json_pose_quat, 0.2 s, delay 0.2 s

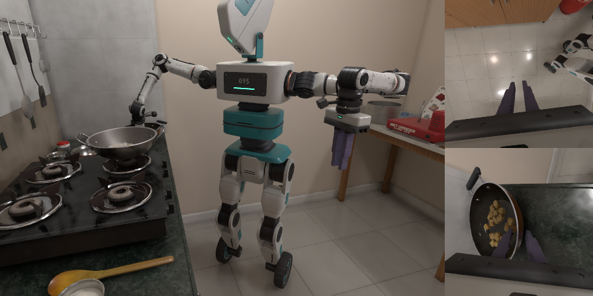R 159 -661 46, -41 -44 -80, 55 58 -60, 36. L 370 437 199, 0 0 -100, -64 -76 0, 20. Base. Camera 1189 500 545, -80 -47 -36, -50 86 -2
{"right": {"position": [0.159, -0.661, 0.046], "rotation": [0.117, -0.350, -0.881, 0.295], "gripper": 0.036}, "left": {"position": [0.370, 0.437, 0.199], "rotation": [0.001, -0.939, 0.343, -0.001], "gripper": 0.020}, "base": [0.000, 0.000, 0.000]}

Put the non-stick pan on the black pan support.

{"right": {"position": [0.168, -0.670, 0.046], "rotation": [0.134, -0.398, -0.861, 0.288]}}
